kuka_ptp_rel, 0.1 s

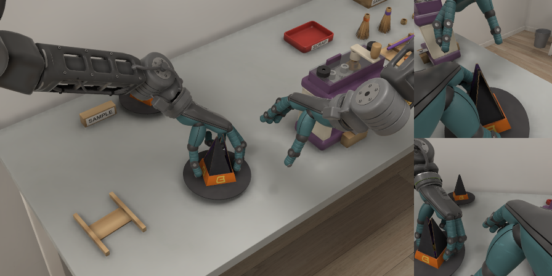R joints -35 46 -74 100 86 56 -26, -3 -110 99, 16 49 -86, 99 -13 11, 96, tips 15 -9 124, 21 103 125, 4 103 126, -12 103 121. L joints 9 27 -84 86 -113 45 132, 36 0 32, -45 9 -89, 19 98 0, 62, tips 17 -8 125, 24 -84 126, 7 -85 125, -10 -42 58. Torso joints 701. Base. Camera -629 335 826, 65 -31 -69, -43 -90 0

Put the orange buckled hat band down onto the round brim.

R: GRIP(95.8)
L: GRIP(96.0)
L: SET_thumb({thumb_x -0.1, thumb_y 1.6, thumb_z -1.1})
L: SET_index({index_x 0.1, index_y -2.6, index_z -1.0})
L: SET_middle({middle_x 0.0, middle_y -6.1, middle_z -0.8})
